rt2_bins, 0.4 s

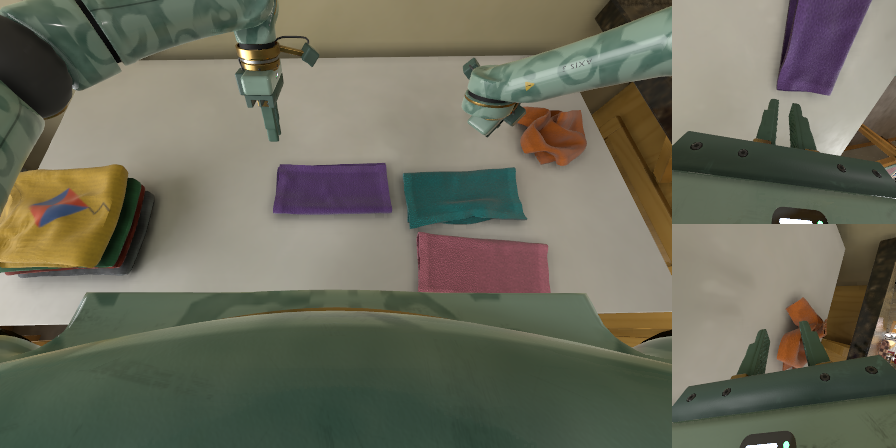R 583 -381 853, 43 -61 -66, 43 -50 75, 40. L 508 128 878, -35 0 -94, -94 0 35, 15. Base. Head 0 69. Camera 145 0 1291, 36 0 -93, 0 -100 0

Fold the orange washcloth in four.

0 135 108 118 121 114 120 163 128 128 128 128 128 128 219 128 128 128 128 128
